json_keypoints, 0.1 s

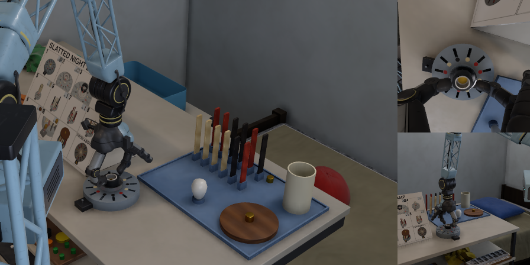R 619 -127 60, -1 0 -100, 84 -55 -1, 48, tips 0 -37 158, 30 125 157, 0 34 160, -30 124 157. Base. Camera -799 -397 1053, 86 2 -51, 5 -100 5
{"arm": {"points": [619.8, -127.5, 179.6, 590.7, -108.7, 59.9, 647.3, -145.7, 59.4], "thumb": [0.0, -36.8, 158.3], "index": [30.3, 124.6, 156.9], "middle": [0.0, 34.2, 160.3], "ring": [-30.3, 124.5, 157.1]}, "base": [0.0, 0.0, 0.000]}

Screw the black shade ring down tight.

{"arm": {"points": [620.0, -127.4, 179.7, 591.3, -108.8, 59.9, 647.1, -145.4, 59.4], "thumb": [0.0, -35.3, 158.3], "index": [30.3, 124.4, 157.1], "middle": [0.0, 32.2, 160.2], "ring": [-30.3, 123.9, 157.5]}}
